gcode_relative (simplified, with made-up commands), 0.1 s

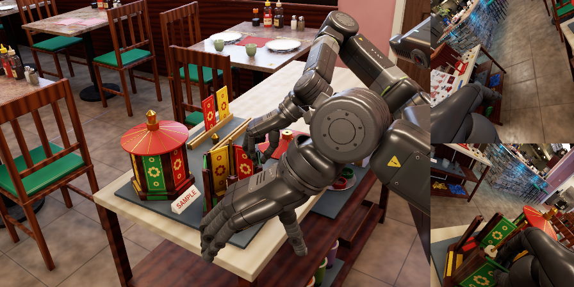R 453 -100 169, 16 4 -99, 97 15 16, 3, tips 15 36 123, 23 53 126, 6 54 125, -10 43 56, -22 42 51. L 410 380 345, 0 0 -100, -100 0 0, 96, tips 15 12 123, 21 -106 124, 4 -106 125, -13 -107 122, -28 -104 102. Base. Camera 360 788 748, 19 -84 -51, -98 -18 -8

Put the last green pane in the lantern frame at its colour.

T1 G91 G1 X-0.5 Y0.0 Z-0.1 A0.0 B0.0 C0.0 S5.9
T1 M100 (index) -0.1 1.3 0.3
T1 M100 (middle) 0.0 1.5 0.6
